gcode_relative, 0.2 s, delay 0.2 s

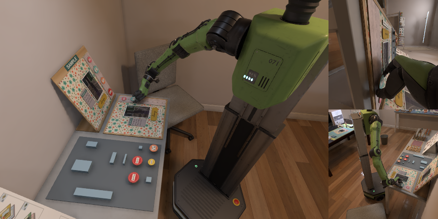R 169 -612 17, 66 -41 -63, 53 85 1, 25, tips 15 18 124, 15 73 125, 6 44 66, -10 42 59. Base. Camera 639 128 761, -51 -51 -69, -73 68 4

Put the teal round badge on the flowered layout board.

G91 G1 X0.0 Y0.0 Z0.0 A0.0 B0.0 C0.0 S29.9
M100 (thumb) -0.5 -5.0 0.1
M100 (index) -0.2 5.6 0.3
